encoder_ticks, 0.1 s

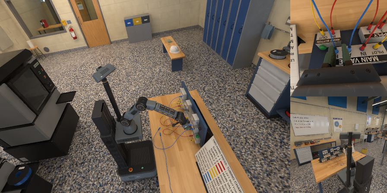R joints 21 34 83 14 43 -34, 620 -177 180, 39 3 -92, -8 100 0, 20. Torso joints 470. Base. Camera 323 -980 1327, -3 76 -65, 98 -9 -15
2282,2433,2997,2208,2532,1665,20,470,0,0,2048

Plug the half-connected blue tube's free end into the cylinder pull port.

2276,2368,3131,2246,2504,1546,20,470,0,0,2048
